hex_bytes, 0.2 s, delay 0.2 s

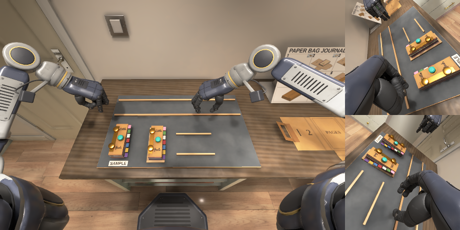R 126 415 325, -1 100 0, -100 -1 8, 34, tips 15 22 124, 24 72 125, 6 71 126, -9 40 66, -21 39 59. L -274 414 323, 0 100 0, -100 0 -9, 0, tips 21 -44 81, 17 -48 125, 6 -44 74, -10 -40 66, -22 -39 59. Base. Head 0 54. Camera 1473, 0 81 58, 100 0 0

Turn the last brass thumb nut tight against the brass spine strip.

done
